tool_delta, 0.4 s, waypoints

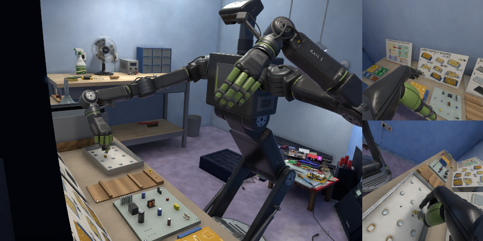R -298 460 1070, 0 100 -1, 70 -1 -71, 0, tips 15 35 124, 17 58 125, 6 44 73, -10 40 64, -22 39 58. L 114 126 683, -53 84 14, 25 -1 97, 96, tips 15 12 123, 21 -106 124, 4 -106 125, -13 -107 122, -28 -104 102. Base. Camera 513, 1 29 96, 100 -5 0

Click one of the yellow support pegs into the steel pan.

R496500497500500496510t499493500i499507500m500500500r500500502l500500501 L500500500 B500500500
